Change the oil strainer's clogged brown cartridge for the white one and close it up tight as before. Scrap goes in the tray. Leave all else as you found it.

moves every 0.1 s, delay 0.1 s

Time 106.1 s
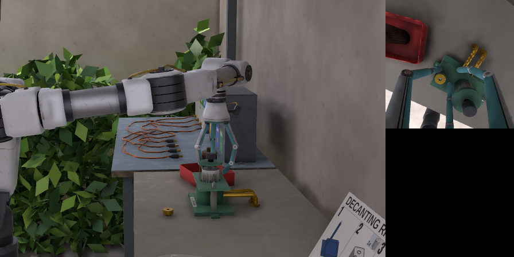C510 R518604675500600501510501401045t500470700i524514700m475514699e482536591

R460498522t500501500i501500500
R468499499t500499500m501490500
R486499485m502484499
R501499481t500499500m501494499
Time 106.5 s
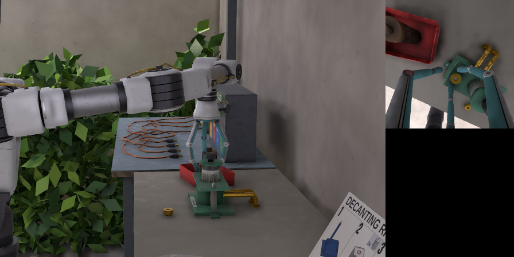C510 R510604681501600500510500401045t500472699i525515700m476518700e480535598

R504499486m499497500
hold
hold
hold
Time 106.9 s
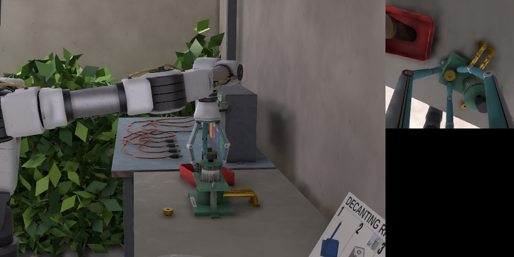C510 R511604677501600501510500400044t500471699i525515700m475514699e482535592

R501499499
R512499495
R522499493499500500500
R522500510
R510500529
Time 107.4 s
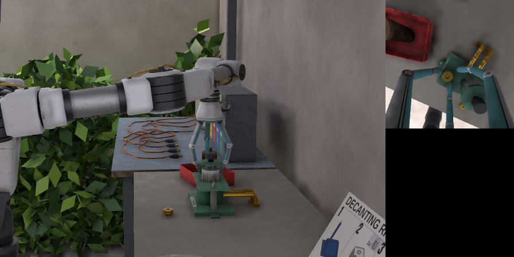C510 R514604676500600500510500400044t500471699i525515700m475514699e482535592

R483500536
R459499526
R450499500m505488499
R457498472m508486498e510495453
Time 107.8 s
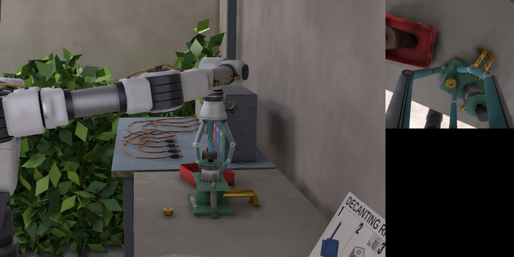C510 R513604682500600499510499401053t500471699i525515700m471528701e480536600

R487498452m501496499e511497445
R515499449i493503499m498498500e508499453
R537499469i483510499
R549499499i493502499
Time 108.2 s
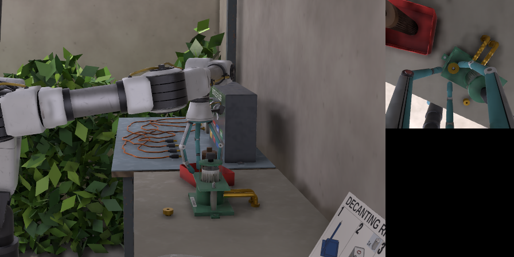C510 R506604673501600500510500401047t500471699i530513700m476513699e482534587

R541500530499501500500i498501500
R519501547t500514498i501500500
R480499547t500505499m500501500
R454498531t500501500
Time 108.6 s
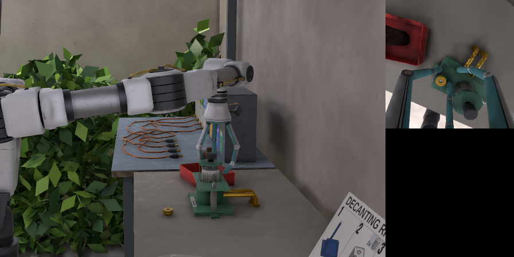C510 R518604676499600500510500401045t500471699i524515699m475514699e481536596

R446498501t500498500m498488500
R453497475m494478500
R486498454
R515499450i491502499m500499500
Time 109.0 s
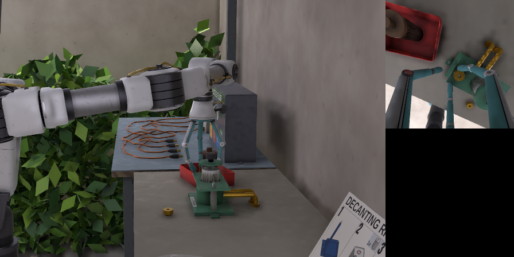C510 R506604681501600499510499401050t500471699i534511700m475515699e481534595

R538499469i482510499m500502500
R549499499i492503499
R540500531i499501500
R521502546t500514499
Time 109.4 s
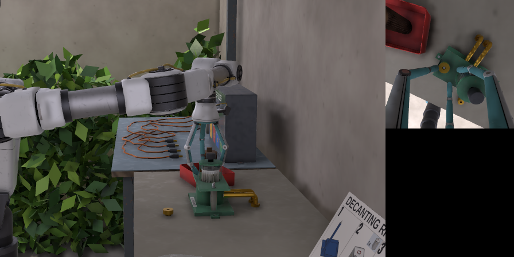C510 R511603671500600500512501401052t500460701i523515699m475514699e483535587

R483500542t500505500i502499501
R461498524t500501500
R467498501t500498500m499488500
R483498486501497500500m494480501
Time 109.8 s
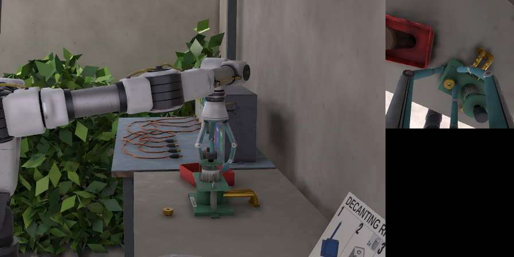C510 R515604681500600499510499401049t500473699i525514700m481531699e480536599

R499498482500481500500m500491500
R504499485500465501500m500499500
R501499493500465500500m500502500
R499499498
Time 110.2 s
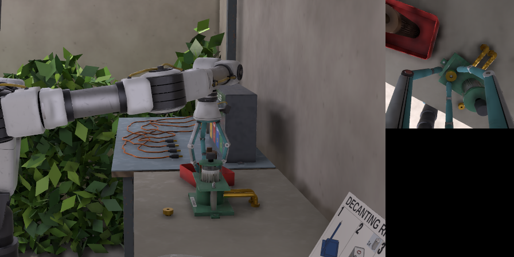C510 R511604677500600500524500403045t500471699i525514700m475512700e482535593

R498499500500489500500
hold
hold
hold
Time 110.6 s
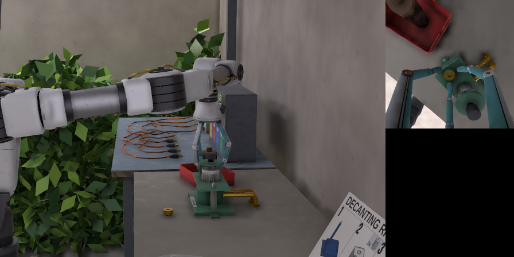C510 R511604677500600500544500410045t500471699i525514700m475514700e482536592

Rt500503500i497498500m503499500
Rt500505500i495497500m505498500
Rt500505500i495497500
Rt500505500i495497500m505497500
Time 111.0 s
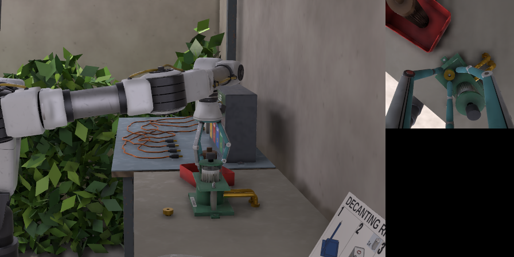C510 R511604676500600500544500410037t500475699i521512700m479513700e482536592

Rt500505500i495497500m504497500
Rt500505500i495497500m504497500
Rt500501500i495497500m505497500
R498499501t500501499i498499499m502499499
Rt500510497i487493495m512493495
